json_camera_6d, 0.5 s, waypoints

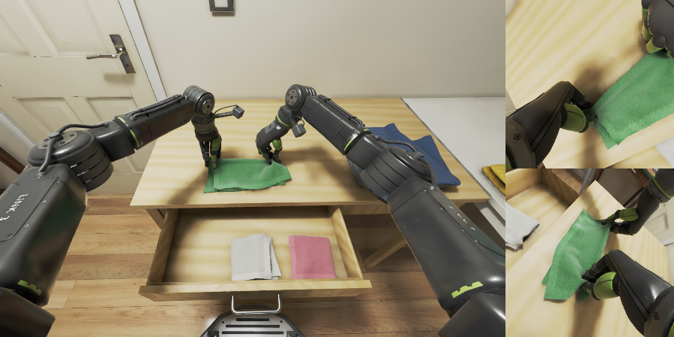R 63 -31 698, 20 67 72, -98 13 16, 0, tips 14 38 124, 23 55 127, 2 49 126, -13 47 122, -28 49 109. L -125 -15 692, -1 96 28, -2 27 -96, 0, tips 15 -36 125, 21 -51 126, 5 -49 126, -13 -47 122, -28 -88 110. Base. Head 0 49. Camera 1346, 0 -66 -75
{"right": {"position": [0.063, -0.031, 0.698], "rotation": [-0.014, 0.735, -0.678, -0.979, 0.126, 0.157], "gripper": 0.000, "thumb": [0.014, 0.038, 0.124], "index": [0.023, 0.055, 0.127], "middle": [0.002, 0.049, 0.126], "ring": [-0.013, 0.047, 0.122], "little": [-0.028, 0.049, 0.109]}, "left": {"position": [-0.125, -0.015, 0.692], "rotation": [1.000, 0.013, -0.012, -0.016, 0.275, -0.961], "gripper": 0.000, "thumb": [0.015, -0.036, 0.125], "index": [0.021, -0.051, 0.126], "middle": [0.005, -0.049, 0.126], "ring": [-0.013, -0.047, 0.122], "little": [-0.028, -0.088, 0.110]}, "base": [0.000, 0.000, 0.000], "head": [0.001, 0.852]}

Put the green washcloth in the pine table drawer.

{"right": {"position": [0.061, -0.031, 0.698], "rotation": [-0.014, 0.736, -0.677, -0.978, 0.132, 0.163], "gripper": 0.000, "thumb": [0.019, 0.074, 0.106], "index": [0.018, 0.029, 0.115], "middle": [0.005, 0.038, 0.120], "ring": [-0.013, 0.047, 0.122], "little": [-0.028, 0.049, 0.109]}, "left": {"position": [-0.124, -0.015, 0.692], "rotation": [1.000, 0.009, -0.013, -0.015, 0.282, -0.959], "gripper": 0.000, "thumb": [0.020, -0.073, 0.106], "index": [0.019, -0.029, 0.115], "middle": [0.005, -0.038, 0.120], "ring": [-0.013, -0.047, 0.122], "little": [-0.028, -0.089, 0.110]}, "base": [0.000, 0.000, 0.000], "head": [0.000, 0.852]}
